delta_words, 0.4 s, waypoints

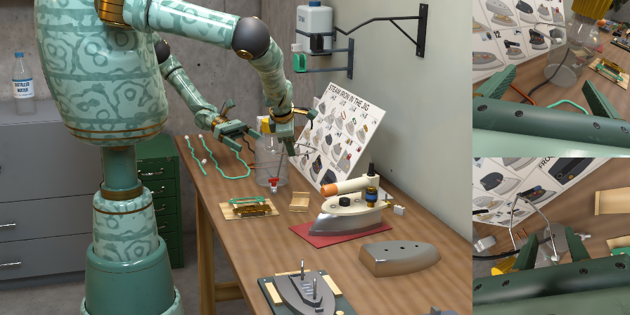R 153 544 1719, 23 86 46, -6 49 -87, 45. L 38 598 1922, 71 26 -65, -68 -1 -74, 110. Base. Camera 691, -1 32 95, 100 2 0

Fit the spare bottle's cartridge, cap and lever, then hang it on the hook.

R right 10 down 37 away 23 ccw 2 tipleft 1 close 15 L right 0 B500500500
